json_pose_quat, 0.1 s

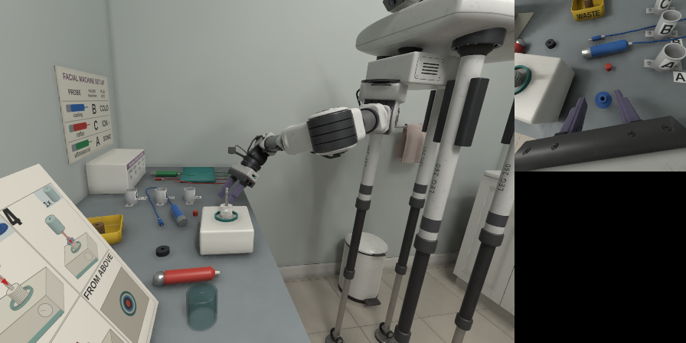R 709 -68 60, 63 23 -74, 35 -94 0, 50. Base. Camera 791 715 367, -22 -94 -26, -98 21 5
{"arm": {"position": [0.709, -0.068, 0.060], "rotation": [0.063, -0.919, -0.165, -0.352], "gripper": 0.050}, "base": [0.000, 0.000, 0.000]}

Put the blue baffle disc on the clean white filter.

{"arm": {"position": [0.711, -0.067, 0.056]}}
